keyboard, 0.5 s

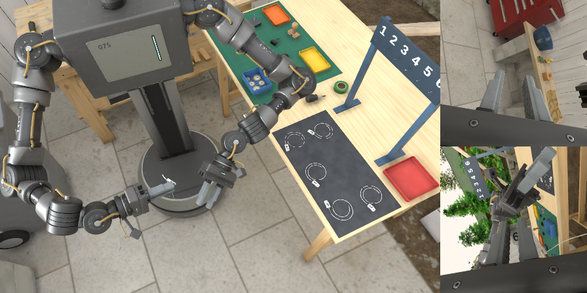R -205 837 345, 86 19 46, -19 98 -5, 12. L -112 922 325, -45 39 -80, -74 -67 9, 26. Camera 1916, -6 87 49, 100 7 0

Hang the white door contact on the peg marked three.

R> d8 r42 s43 i7 e2 l2 x12 L> a25 r46 w21 q10 j17
